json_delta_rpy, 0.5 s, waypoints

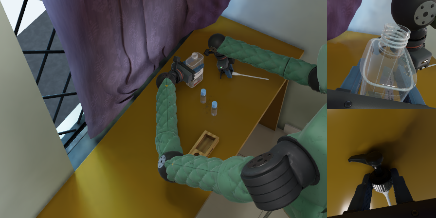R 819 -291 18, -26 -22 -94, 64 -77 0, 31. L 898 -146 125, 15 -97 -21, -99 -16 0, 49. Base. Camera -254 763 1860, 49 -30 -82, -58 -81 -5

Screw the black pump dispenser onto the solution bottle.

{"right": {"position": {"x": 12.2, "y": 20.6, "z": 183.2}, "rotation": {"roll": 17.7, "pitch": -14.8, "yaw": 2.5}, "grip": 0.00}, "left": {"position": {"x": -0.2, "y": 0.3, "z": -0.1}, "rotation": {"roll": 0.0, "pitch": -0.1, "yaw": 0.0}, "grip": 0.36}}
